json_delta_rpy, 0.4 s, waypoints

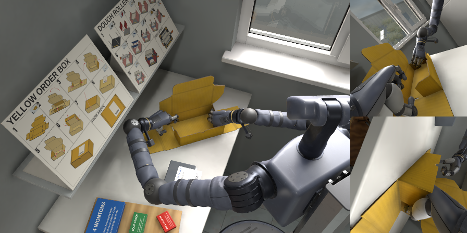R 573 -53 25, 80 -24 -55, 17 97 -18, 0, tips 13 39 124, 20 52 126, 5 51 123, -13 47 122, -27 49 109. L 590 184 75, 8 -49 -87, -2 87 -49, 31, tips 16 -15 107, 16 -78 108, 6 -44 74, -10 -40 66, -21 -39 60. Base. Camera -261 660 1286, 56 -33 -76, -51 -86 0

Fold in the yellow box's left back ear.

{"right": {"position": {"x": 2.1, "y": -4.1, "z": -19.0}, "rotation": {"roll": -1.2, "pitch": -2.0, "yaw": 0.0}, "thumb": {"thumb_x": 6.0, "thumb_y": 33.8, "thumb_z": -17.5}, "index": {"index_x": -1.1, "index_y": -21.8, "index_z": -9.9}, "middle": {"middle_x": -0.3, "middle_y": -4.5, "middle_z": -2.2}, "ring": {"ring_x": 1.2, "ring_y": -4.4, "ring_z": -2.3}, "little": {"little_x": 0.1, "little_y": 0.0, "little_z": 0.0}}, "left": {"position": {"x": 43.3, "y": 64.7, "z": -21.9}, "rotation": {"roll": 0.7, "pitch": -3.7, "yaw": 15.0}, "thumb": {"thumb_x": -0.1, "thumb_y": -0.2, "thumb_z": -0.8}, "index": {"index_x": 0.0, "index_y": -0.1, "index_z": 0.0}, "middle": {"middle_x": 0.0, "middle_y": 0.0, "middle_z": 0.1}, "little": {"little_x": 0.3, "little_y": 0.0, "little_z": 0.1}}}
